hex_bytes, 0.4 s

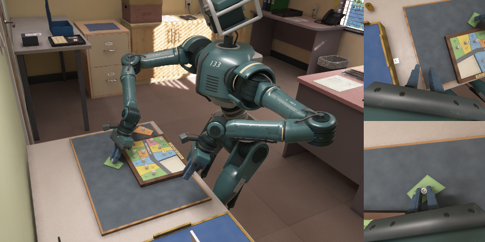R -259 802 1106, -34 90 -25, -59 0 81, 14. L 44 681 870, -43 90 1, 2 0 100, 24. Base. Camera 838, 2 48 88, 100 -4 0

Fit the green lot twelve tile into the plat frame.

8727EB6E780C7FF7E6F08800800800800800800C8E800800800
